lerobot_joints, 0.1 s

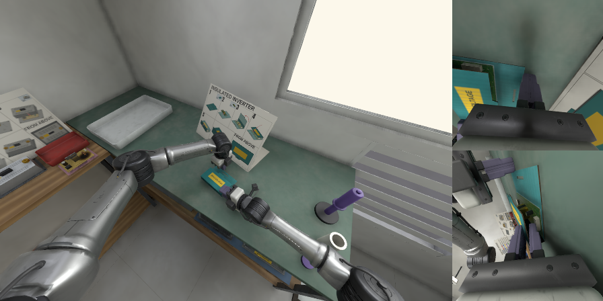R joints 55 13 -89 86 -127 12 94, 488 176 28, 23 91 -35, -11 -34 -94, 10. L joints 64 35 -77 75 -110 83 113, 609 251 13, 1 0 -100, 96 -27 1, 0. Torso joints 330. Base. Head 27 50. Camera 230 35 656, 57 29 -77, 45 -89 0
{"right_j1.pos": 54.8, "right_j2.pos": 12.6, "right_j3.pos": -89.2, "right_j4.pos": 86.4, "right_j5.pos": -126.6, "right_j6.pos": 12.1, "right_j7.pos": 93.9, "right_grip.pos": 11, "left_j1.pos": 64.5, "left_j2.pos": 35.3, "left_j3.pos": -76.6, "left_j4.pos": 74.6, "left_j5.pos": -109.7, "left_j6.pos": 82.7, "left_j7.pos": 112.7, "left_grip.pos": 0, "t1.pos": 330.4, "forward.pos": 0.0, "left.pos": 0.0, "turn_left.pos": 0.0, "pan.pos": 27.0, "tilt.pos": 50.0}

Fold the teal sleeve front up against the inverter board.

{"right_j1.pos": 54.4, "right_j2.pos": 12.3, "right_j3.pos": -89.7, "right_j4.pos": 85.9, "right_j5.pos": -126.3, "right_j6.pos": 12.7, "right_j7.pos": 94.1, "right_grip.pos": 15, "left_j1.pos": 64.7, "left_j2.pos": 36.1, "left_j3.pos": -76.4, "left_j4.pos": 76.3, "left_j5.pos": -109.4, "left_j6.pos": 83.6, "left_j7.pos": 113.4, "left_grip.pos": 5, "t1.pos": 329.6, "forward.pos": 0.0, "left.pos": 0.0, "turn_left.pos": 0.0, "pan.pos": 27.0, "tilt.pos": 50.0}
